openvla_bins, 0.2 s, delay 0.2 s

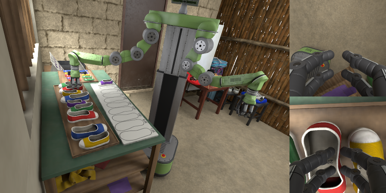R -573 -77 1305, -16 91 38, 52 40 -76, 7, tips 19 -11 147, 18 12 147, -18 12 147, -18 -11 147. L 654 115 1070, -13 89 44, -10 43 -90, 12, tips 18 15 147, 18 -14 147, -18 -14 147, -18 14 147. Base. Camera 1420, 13 -89 -44

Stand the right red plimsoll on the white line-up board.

128 128 128 128 128 128 0 128 129 126 128 124 126 128 125 126 128 132 126 128 128 128 128 128 128 26 128 128 128 128 128 128 128 128 128 128 128 128 128 128 128
